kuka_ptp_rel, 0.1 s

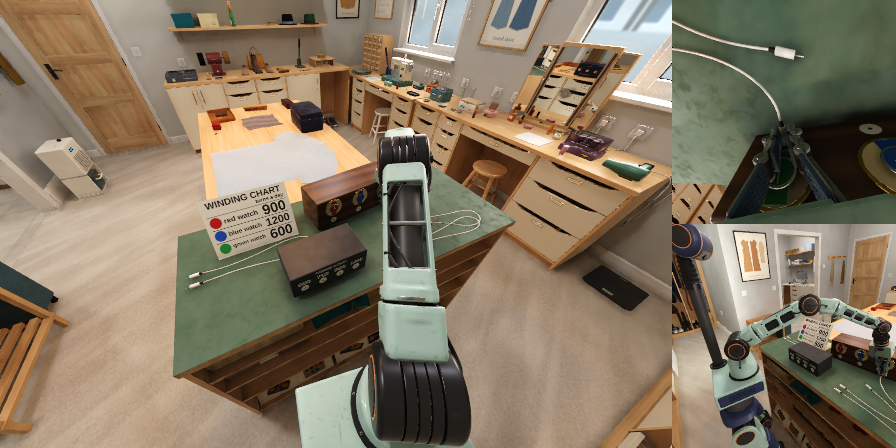R joints 19 60 -11 57 11 50 -46, 691 -297 952, 21 -11 -97, -28 94 -17, 11. Torso joints 418. Camera -1 113 1557, 69 -19 -70, -27 -96 0

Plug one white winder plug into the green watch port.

GRIP(27.3)
